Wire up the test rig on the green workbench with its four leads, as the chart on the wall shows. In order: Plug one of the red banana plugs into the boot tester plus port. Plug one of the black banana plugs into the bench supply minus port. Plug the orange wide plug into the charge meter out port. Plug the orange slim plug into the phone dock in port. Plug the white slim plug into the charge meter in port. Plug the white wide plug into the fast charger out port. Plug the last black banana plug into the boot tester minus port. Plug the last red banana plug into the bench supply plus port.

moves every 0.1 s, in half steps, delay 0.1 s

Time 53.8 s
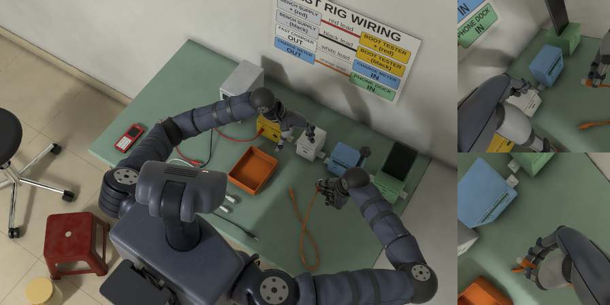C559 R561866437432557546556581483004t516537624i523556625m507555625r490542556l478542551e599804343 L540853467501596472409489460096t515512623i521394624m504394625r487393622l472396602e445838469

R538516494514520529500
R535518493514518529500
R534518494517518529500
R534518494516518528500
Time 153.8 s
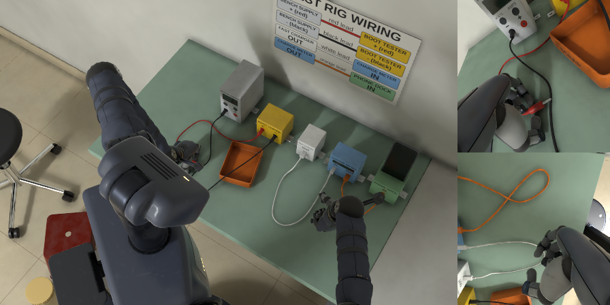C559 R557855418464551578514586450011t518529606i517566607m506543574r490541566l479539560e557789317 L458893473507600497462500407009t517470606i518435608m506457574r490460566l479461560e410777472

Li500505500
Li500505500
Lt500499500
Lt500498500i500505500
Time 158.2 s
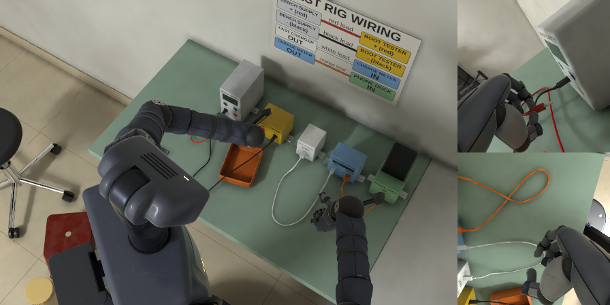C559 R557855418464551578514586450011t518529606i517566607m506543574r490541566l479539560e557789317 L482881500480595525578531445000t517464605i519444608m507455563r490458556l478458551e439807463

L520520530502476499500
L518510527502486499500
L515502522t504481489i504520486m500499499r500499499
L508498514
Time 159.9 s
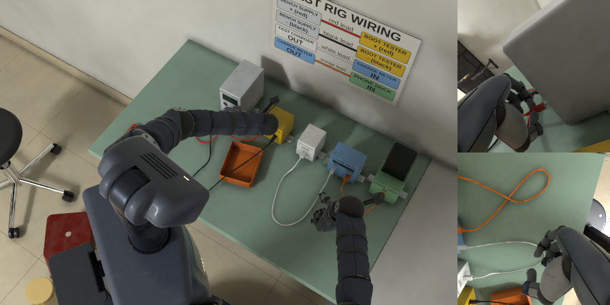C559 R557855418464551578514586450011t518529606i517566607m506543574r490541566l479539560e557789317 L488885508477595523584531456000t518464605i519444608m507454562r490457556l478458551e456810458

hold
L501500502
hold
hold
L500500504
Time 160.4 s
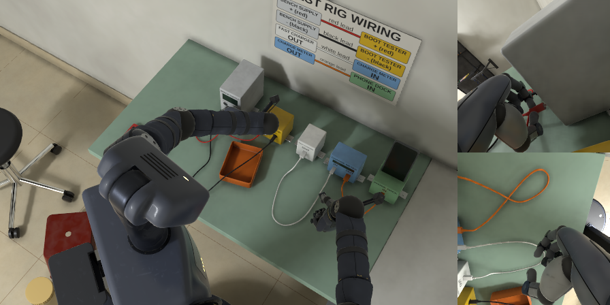C559 R557855418464551578514586450011t518529606i517566607m506543574r490541566l479539560e557789317 L488885509477595523584531456000t518464605i519444608m507454562r490457556l478458551e456810458

L501502506
L504502507
L505500509
L506500510
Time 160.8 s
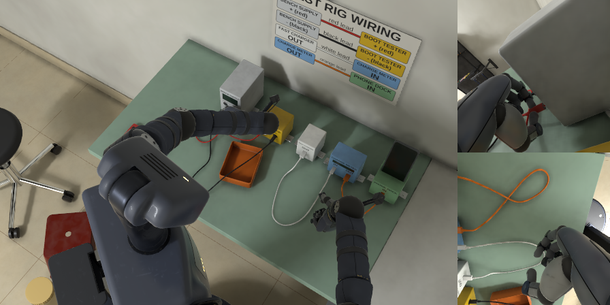C559 R557855418464551578514586450011t518529606i517566607m506543574r490541566l479539560e557789317 L488885509477595523584531456000t517464605i519444608m507454562r490457556l478458551e457810458

L507502512
L508502509
L510500513
L511500515
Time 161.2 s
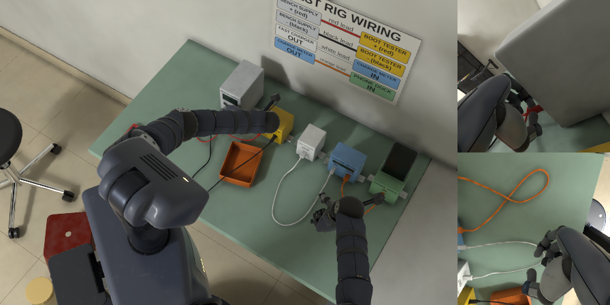C559 R557855418464551578514586450011t518529606i517566607m506543574r490541566l479539560e557789317 L489885510477595523584531456000t516463605i519444608m507454562r490457556l478458551e458810458

L512502516
L513502518
L514502517t505481488i504519486
L514502517
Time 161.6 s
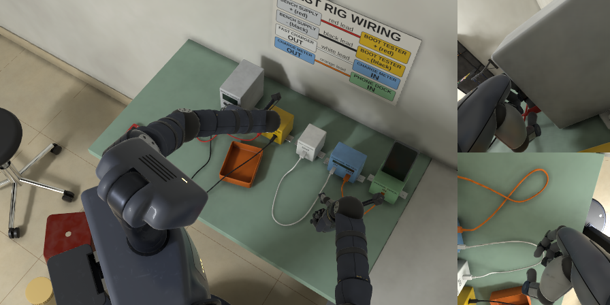C559 R556855418464551578514586450011t518529606i517566607m506543574r490541566l479539560e557789317 L490885511477595523584531457000t514463605i519444608m507454562r490457556l478458551e460810457

hold
hold
L510502513
hold
L510500513
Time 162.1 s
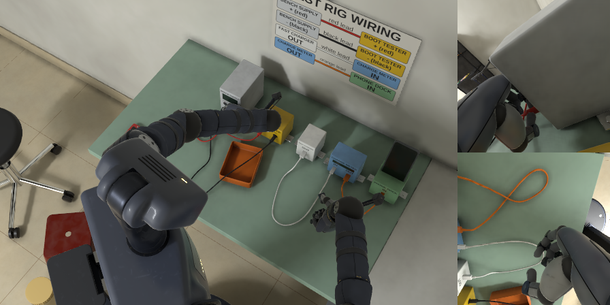C559 R556855418464551578514586450011t518529606i517566607m506543574r490541566l479539560e557789317 L490885512477594523585531457000t513463605i519444608m507454562r490457556l478458551e461810457

L510498513
L511498512
hold
L511500512
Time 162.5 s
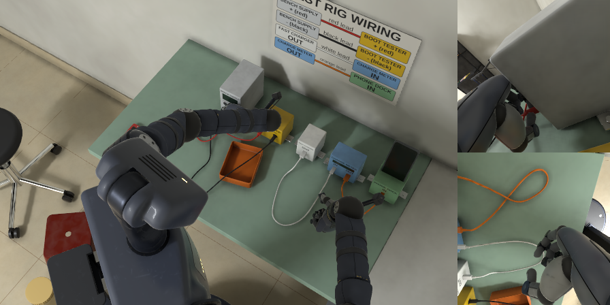C559 R556855418464551578514586450011t518529606i517566607m506543574r490541566l479539560e557789317 L490885512477595523585531457000t513463605i519444608m507454562r490457556l478458551e461810457

L509502508
L510502506
L513500506
hold
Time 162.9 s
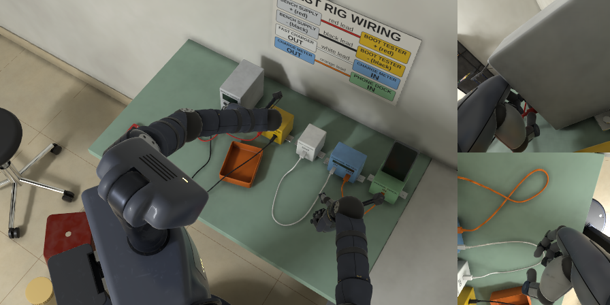C559 R557855418464551578514586450011t518529606i517566607m506543574r490541566l479539560e557789317 L491885512477594523585531457000t513463605i519444608m507454562r490457556l478458551e461810457

hold
L510498506
hold
hold
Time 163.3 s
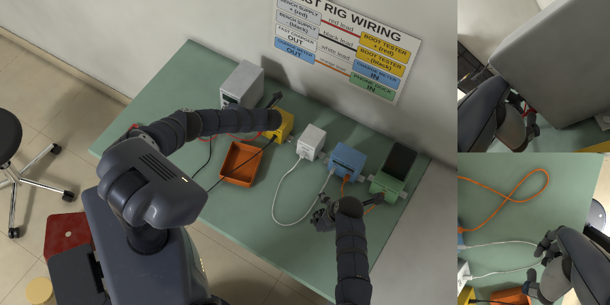C559 R557855418464551578514586450011t518529606i517566607m506543574r490541566l479539560e557789317 L491885512477595523585531457000t513463605i519444608m507454562r490457556l478458551e462810457

L509500508
hold
hold
hold
L506500503
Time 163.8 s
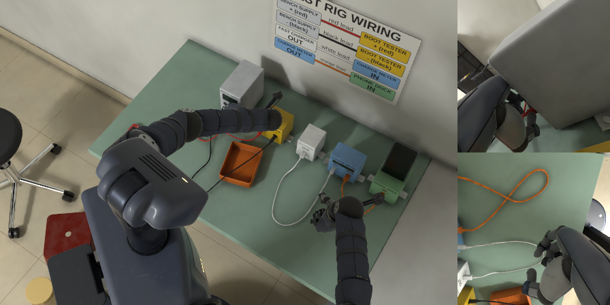C559 R557855418464551578514586450011t518529606i517566607m506543574r490541566l479539560e557789317 L491885512477595523585531457000t513463605i519444608m507454562r490457556l478458551e462810457

L504500500
L502500496
L500500496t504486492i503516490
L500500496t501495497i501506497
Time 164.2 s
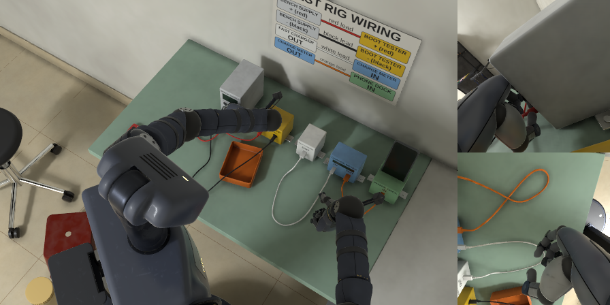C559 R557855418464551578514586450011t518529606i517566607m506543574r490541566l479539560e557789317 L491885512477595523585531457000t515463605i519444608m507454562r490457556l478458551e460810458

Lt499501500i500499500
Lt500502500i500498500
L500500496t500503500i500497499
Lt500504500i500497499
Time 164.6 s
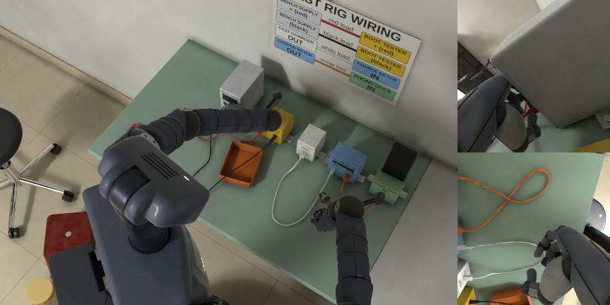C559 R557855418464551578514586450011t518529606i517566607m506543574r490541566l479539560e557789317 L491884512477595523584531456001t514465605i519441609m507454562r490457556l478458551e460810458

Lt501505501i499494499m500501505r500502504l500501504
Lt502503501m500501506r500501504l500501503
Lt503502501i499497500m500500506r500502507l501502506
Lm500500506l500501503
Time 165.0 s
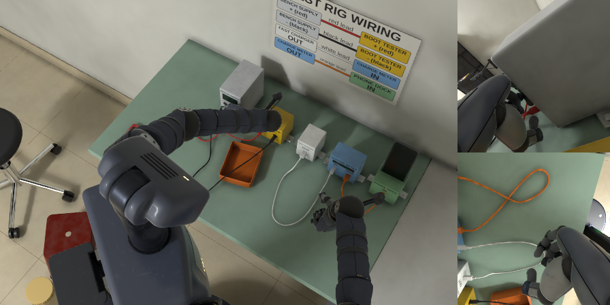C559 R557855418464551578514586450011t518529606i517566607m506543574r490541566l479539560e557789317 L491885511477595523584531456009t515470606i518436608m507455566r490459559l478459554e460810458

Li500501500m500501505r500500503l500500503
Lm500501504r500500502l500500502
Lr500500502l501501502
Lm500500501l501501502
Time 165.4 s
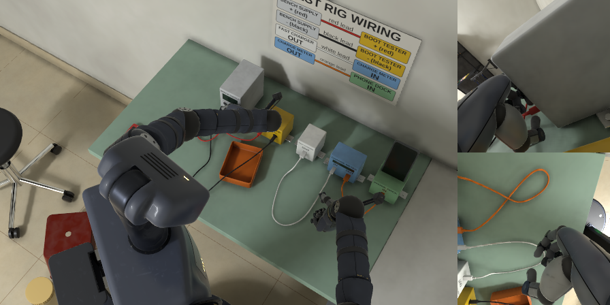C559 R557855418464551578514586450011t518529606i517566607m506543574r490541566l479539560e557789317 L490885511477595523584531456009t517471606i518436608m507456573r490459564l478461558e459810458

Lr500500502
hold
L502496499
L504478495e486488512
L506458490499502498500
L497436479497502490500
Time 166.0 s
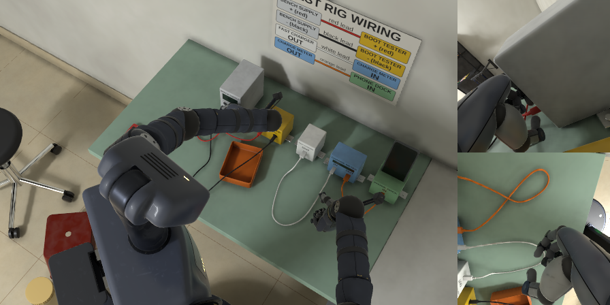C559 R557855418464551578514586450011t518529606i517566607m506543574r490541566l479539560e557789317 L491883511477595523584531456009t517470606i518436608m507456574r490459566l479461560e459809459

L486422469495504484500
L479424464493514483500
L476440458491526484500
L480466461491534489500
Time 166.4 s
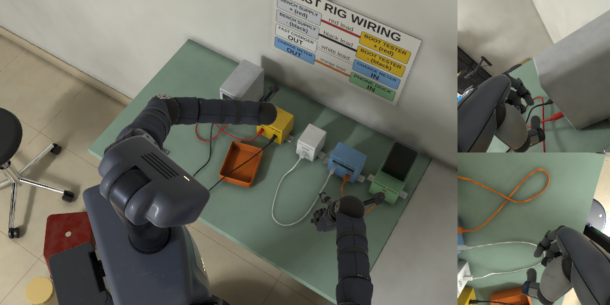C559 R557855418464551578514586450011t518529606i517566607m506543574r490541566l479539560e557789317 L489868505487597521584522451009t517470606i518436608m507456574r490459566l479461560e443803466

L485490467490536494500e441462518
L488508472490538499500e457466513
L490514475493538500500
L493518476493538500500
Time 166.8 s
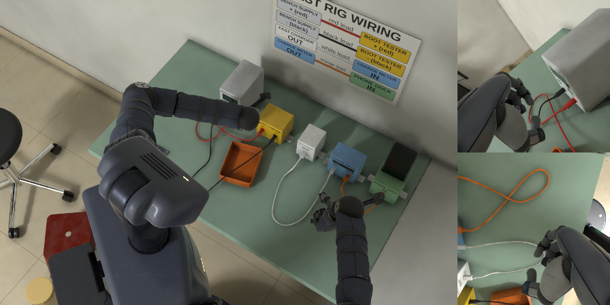C559 R557855418464551578514586450011t518529606i517566607m506543574r490541566l479539560e557789317 L486864498498599516569514429009t517470606i518436608m507456574r490459566l479461560e429795470

L491520477493538500500
L491520477494538501500
L491520477494538501500
L494518478494538501500
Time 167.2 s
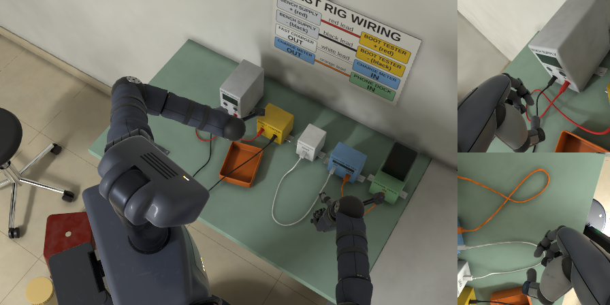C559 R557855418464551578514586450011t518529606i517566607m506543574r490541566l479539560e557789317 L485869492501599512546510412009t517470606i518436608m507456574r490459566l479461560e423791471

L492518479494538501500
L491520477494538501500
L493520476495540503500
L493520476495540503500
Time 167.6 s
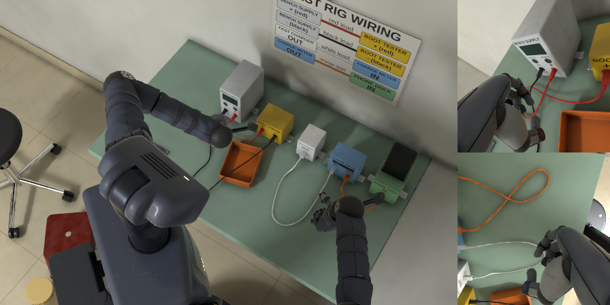C559 R557855418464551578514586450011t518529606i517566607m506543574r490541566l479539560e557789317 L483873487503600507520506402009t517470606i518436608m507456574r490459566l479461560e418786472

L494520478495538503500
L492520479495538503500
L494518478495538503500
L493516481497530502500
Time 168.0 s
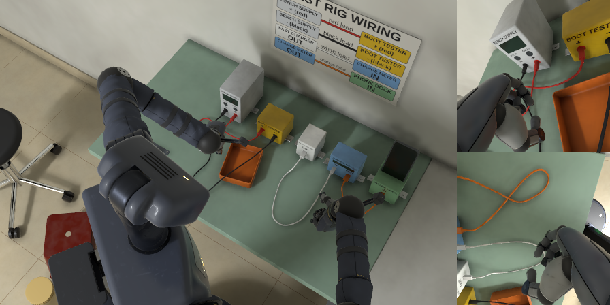C559 R557855418464551578514586450011t518529606i517566607m506543574r490541566l479539560e557789317 L482877483501600503490503400009t517470606i518436608m507456574r490459566l479461560e415782472

L496510486497522502500
L498506492498514501500
L498502497
hold
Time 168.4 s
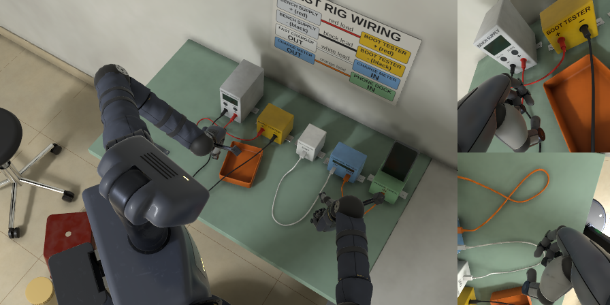C559 R557855418464551578514586450011t518529606i517566607m506543574r490541566l479539560e557789317 L481880479500600500473500404009t517470606i518436608m507456574r490459566l479461560e414780473

hold
L503520498
L507542496
L514550492e516546488
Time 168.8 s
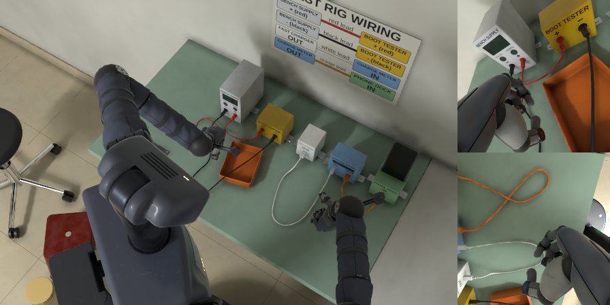C559 R557855418464551578514586450011t518529606i517566607m506543574r490541566l479539560e557789317 L481881479500600500472500404009t517470606i518436608m507456574r490459566l479461560e414782472

L521544492500502500500
L528526493500510500500
L533508493500516500500
L535500493500520500500
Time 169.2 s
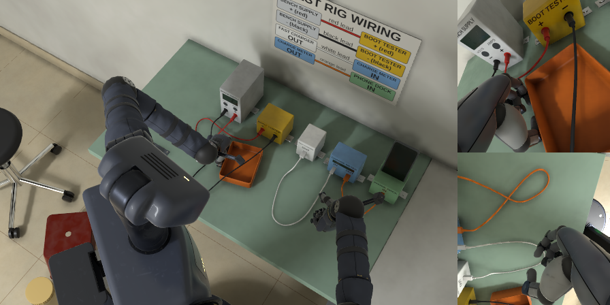C559 R557855418464551578514586450011t518529606i517566607m506543574r490541566l479539560e557789317 L485891478500600500470500405009t517470606i518436608m507456574r490459566l479461560e417790470

L533500493500522500500
L528500493500520500500
L522498494500516500500
L512498497
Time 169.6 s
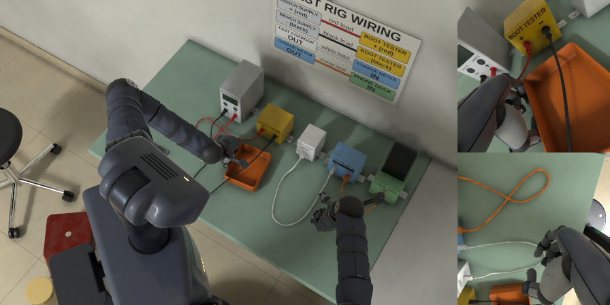C559 R557855418464551578514586450011t518529606i517566607m506543574r490541566l479539560e557789317 L492891476500600500456500410009t517470606i518436608m507456574r490459566l479461560e420792470

hold
hold
hold
L486492508
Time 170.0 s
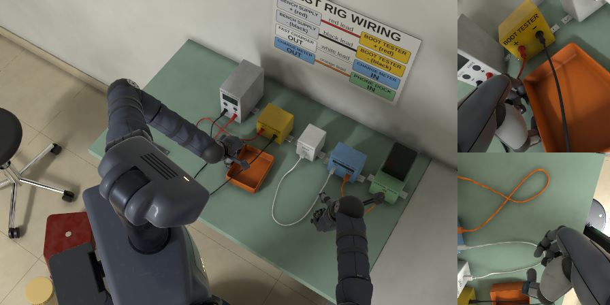C559 R557855418464551578514586450011t518529606i517566607m506543574r490541566l479539560e557789317 L494890476500600500452500412009t517470606i518436608m507456574r490459566l479461560e420792470

L474478515
L473452513
L479428508
L478416501500496500500
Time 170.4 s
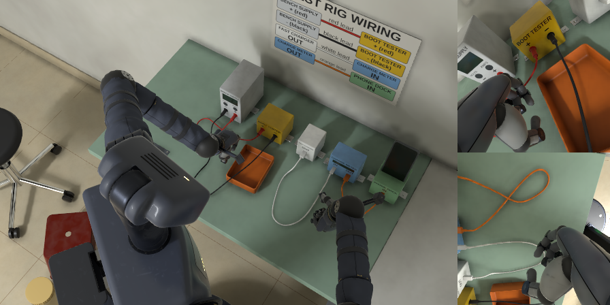C559 R557855418464551578514586450011t518529606i517566607m506543574r490541566l479539560e557789317 L489883478500600500452500412009t517470606i518436608m507456574r490459566l479461560e417786472

L472416495500490500500
L458422487500484500500
L448426482500480500500
L442430480500478500500
